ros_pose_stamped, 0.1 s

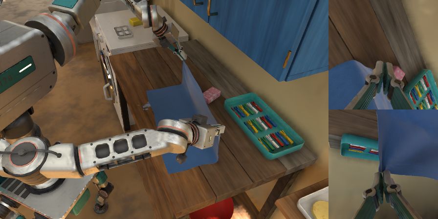R 782 206 180, 34 79 -52, -94 27 -21, 1. L 507 594 181, 42 41 -81, 88 2 47, 2. Camera 841 -386 792, -30 67 -68, 92 40 0
right_pose: {position: {x: 0.7818, y: 0.2058, z: 0.1802}, orientation: {x: -0.565, y: 0.662, z: 0.216, w: 0.442}}
right_gripper: {position: 0.0015}
left_pose: {position: {x: 0.5075, y: 0.5935, z: 0.1806}, orientation: {x: 0.627, y: 0.714, z: 0.311, w: 0.024}}
left_gripper: {position: 0.0015}

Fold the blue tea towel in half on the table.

right_pose: {position: {x: 0.7753, y: 0.2006, z: 0.1742}, orientation: {x: -0.565, y: 0.662, z: 0.215, w: 0.442}}
right_gripper: {position: 0.0000}
left_pose: {position: {x: 0.5010, y: 0.5884, z: 0.1746}, orientation: {x: 0.631, y: 0.718, z: 0.294, w: 0.021}}
left_gripper: {position: 0.0000}
